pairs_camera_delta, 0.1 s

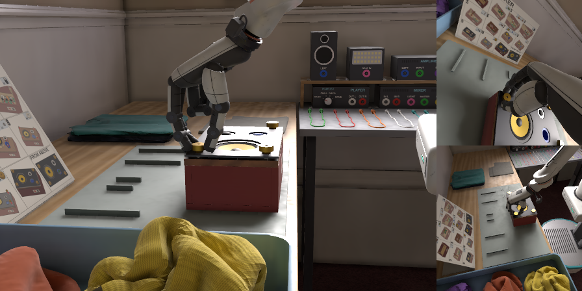R -34 -9 968, 2 97 22, -89 -9 46, 20, tips 22 46 177, 33 88 179, 9 87 179, -14 57 94, -30 56 84. Base. Camera 347, -2 -97 -23

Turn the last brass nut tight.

position x=+0 y=+0 z=+0 rotation rx=+0.1 ry=+1.2 rz=+0.2 grip=-16 thumb thumb_x=+1 thumb_y=+12 thumb_z=-4 index index_x=+0 index_y=-7 index_z=-3 middle middle_x=+0 middle_y=-6 middle_z=-3 ring ring_x=-1 ring_y=+1 ring_z=-1 little little_x=+0 little_y=+0 little_z=-1 | base forward=+0 left=+0 turn_left=+0.0
